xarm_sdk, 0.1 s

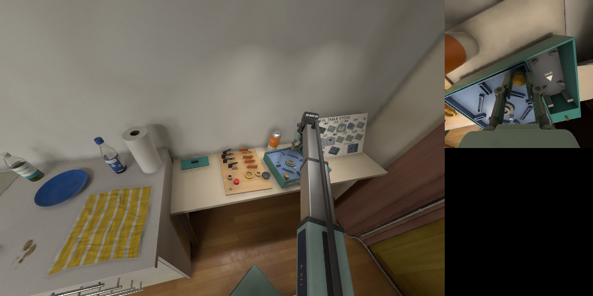R 857 427 95, 0 0 -100, 65 -76 0, 26. Base. Camera 10 230 789, 48 53 -70, 74 -67 0
arm.set_servo_cartesian([856.8, 426.8, 94.8, -179.9, 0.1, 40.4])
arm.set_gripper_position(228)
base.move(0.0, 0.0, 0.0)

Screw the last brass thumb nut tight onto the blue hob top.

arm.set_servo_cartesian([857.6, 427.4, 95.9, -179.9, 0.1, 44.4])
arm.set_gripper_position(361)
base.move(-0.2, 0.1, 0.0)
